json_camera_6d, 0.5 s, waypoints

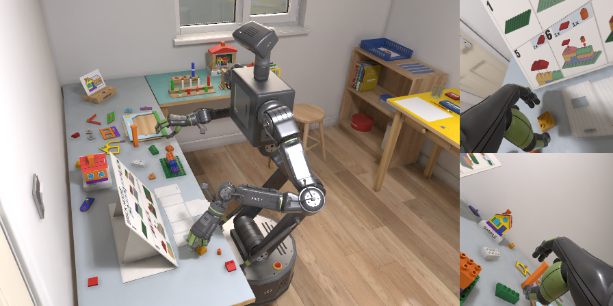R -331 -96 1900, -73 61 33, -63 -40 -66, 54, tips 15 12 124, 24 81 125, 6 81 125, -10 40 66, -21 39 59. L -107 329 1401, -4 82 57, 73 -36 58, 57, tips 15 -11 124, 23 -83 125, 6 -84 125, -10 -40 66, -21 -39 60. Base. Camera 1109, 3 -83 -56
{"right": {"position": [-0.331, -0.096, 1.900], "rotation": [0.272, 0.689, -0.672, -0.632, -0.399, -0.664], "gripper": 0.054, "thumb": [0.015, 0.012, 0.124], "index": [0.024, 0.081, 0.125], "middle": [0.006, 0.081, 0.125], "ring": [-0.010, 0.040, 0.066], "little": [-0.021, 0.039, 0.059]}, "left": {"position": [-0.107, 0.329, 1.401], "rotation": [-0.683, -0.438, 0.585, 0.730, -0.362, 0.580], "gripper": 0.057, "thumb": [0.015, -0.011, 0.124], "index": [0.023, -0.083, 0.125], "middle": [0.006, -0.084, 0.125], "ring": [-0.010, -0.040, 0.066], "little": [-0.021, -0.039, 0.060]}, "base": [0.000, 0.000, 0.000]}

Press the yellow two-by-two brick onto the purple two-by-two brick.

{"right": {"position": [-0.331, -0.094, 1.901], "rotation": [0.272, 0.689, -0.672, -0.632, -0.399, -0.664], "gripper": 0.054, "thumb": [0.015, 0.012, 0.124], "index": [0.023, 0.082, 0.125], "middle": [0.006, 0.082, 0.125], "ring": [-0.010, 0.040, 0.065], "little": [-0.021, 0.039, 0.060]}, "left": {"position": [-0.108, 0.330, 1.402], "rotation": [-0.681, -0.439, 0.586, 0.731, -0.359, 0.580], "gripper": 0.057, "thumb": [0.015, -0.011, 0.124], "index": [0.024, -0.083, 0.125], "middle": [0.006, -0.083, 0.126], "ring": [-0.010, -0.041, 0.066], "little": [-0.021, -0.039, 0.060]}, "base": [0.000, 0.000, 0.000]}
